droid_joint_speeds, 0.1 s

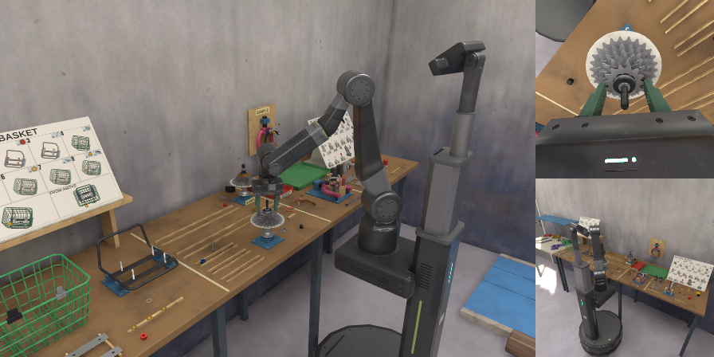R joints -48 24 101 -11 54 89, 405 238 140, 13 -9 -99, 57 82 0, 58. Torso joints 445. Base. Camera -481 1251 812, 61 -70 -38, -76 -65 -1

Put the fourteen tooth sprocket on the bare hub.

[0.01, 0.02, -0.01, 0.00, 0.02, -0.02, 0.38, 0.000, 0.000, 0.000, 0.00]
